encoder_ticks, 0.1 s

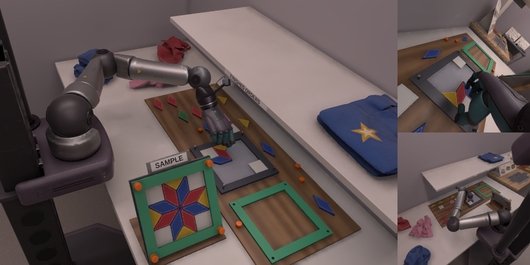R joints -60 96 -94 106 74 64 37, 522 -49 51, 2 1 -100, 21 -98 0, 24, tips 16 20 107, 17 74 108, 6 44 74, -10 41 65, -22 40 59. Torso joints 646. Base. Camera -6 -810 851, 38 67 -64, 89 -45 7
1361,3136,981,3255,2895,2776,2469,24,16,20,107,17,74,108,6,44,74,-10,41,65,-22,40,59,646,0,0,2048

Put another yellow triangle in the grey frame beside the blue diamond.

1315,3125,982,3224,2918,2753,2412,23,16,20,107,17,74,108,6,44,74,-10,41,66,-21,40,59,644,0,0,2048
